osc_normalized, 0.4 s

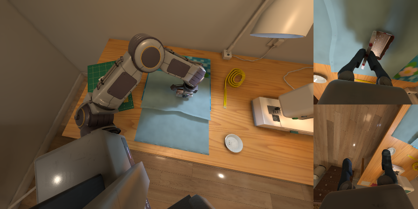R 317 -337 410, 0 0 -100, 0 100 0, 72. L 462 229 95, 0 0 -100, 59 81 0, 1. Base. Head 64 69. Camera 185 50 661, 16 32 -93, 90 -44 0

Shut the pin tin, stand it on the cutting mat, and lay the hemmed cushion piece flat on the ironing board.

[0.000, 0.000, 0.000, 0.000, 0.000, 0.000, -1.00, 0.053, 0.072, -0.003, -0.358, 0.262, 0.002, 1.00, 0.000, 0.000, 0.000, 0.000, 0.000]
